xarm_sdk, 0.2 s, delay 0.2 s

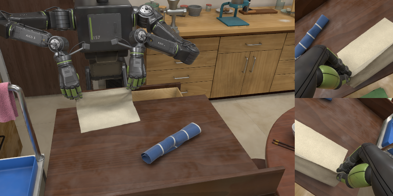R 452 -148 892, -16 13 -98, 98 13 -14, 0, tips 15 38 125, 22 50 125, 4 48 126, -13 47 122, -28 49 109. L 417 74 892, -14 -18 -97, -99 2 14, 0, tips 14 -40 125, 22 -47 125, 4 -48 126, -12 -47 122, -28 -49 109. Base. Camera 1435 -62 1496, -82 18 -54, 20 98 1
right.set_servo_cartesian([451.7, -147.6, 891.7, -171.9, -8.5, 96.1])
right.set_gripper_position(0)
right.move_thumb(14.7, 37.9, 125.3)
right.move_index(21.6, 49.5, 125.4)
right.move_middle(4.1, 48.0, 126.1)
right.move_ring(-12.5, 46.6, 121.9)
right.move_little(-27.8, 48.6, 109.2)
left.set_servo_cartesian([417.3, 73.9, 891.6, 171.7, -10.7, -89.8])
left.set_gripper_position(0)
left.move_thumb(13.8, -39.9, 125.0)
left.move_index(22.2, -47.4, 124.8)
left.move_middle(4.0, -48.5, 126.2)
left.move_ring(-12.5, -46.6, 122.0)
left.move_little(-27.7, -49.3, 109.2)
base.move(0.0, 0.0, 0.0)

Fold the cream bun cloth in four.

right.set_servo_cartesian([474.2, -144.7, 886.4, -171.3, -8.0, 96.0])
right.move_thumb(15.7, 51.4, 121.2)
right.move_index(20.4, 42.5, 122.9)
right.move_middle(4.1, 44.6, 124.4)
right.move_little(-27.9, 49.0, 109.2)
left.set_servo_cartesian([439.7, 76.7, 887.5, 171.0, -10.7, -89.8])
left.move_thumb(15.6, -52.6, 120.7)
left.move_index(20.7, -41.3, 122.7)
left.move_middle(4.5, -44.2, 124.1)
left.move_ring(-12.5, -47.4, 122.0)
left.move_little(-27.5, -49.6, 109.2)
base.move(0.0, 0.1, 0.0)
